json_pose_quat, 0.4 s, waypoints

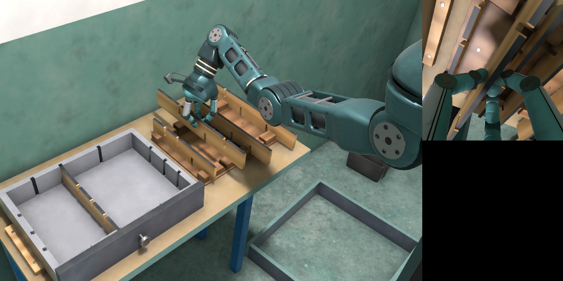R 521 -347 101, 0 0 -100, -55 -84 0, 2, tips 0 -15 152, 5 3 150, -5 3 151. Base. Camera 273 624 895, 16 -74 -65, -97 -25 5
{"arm": {"position": [0.521, -0.347, 0.101], "rotation": [0.001, -0.958, 0.286, 0.002], "gripper": 0.002, "thumb": [0.000, -0.015, 0.152], "index": [0.005, 0.003, 0.150], "middle": [-0.005, 0.003, 0.151]}, "base": [0.000, 0.000, 0.000]}

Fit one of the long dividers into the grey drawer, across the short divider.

{"arm": {"position": [0.521, -0.346, 0.121], "rotation": [0.001, -0.958, 0.287, 0.002], "gripper": 0.028, "thumb": [0.000, 0.012, 0.135], "index": [-0.024, -0.013, 0.124], "middle": [0.024, -0.014, 0.123]}}
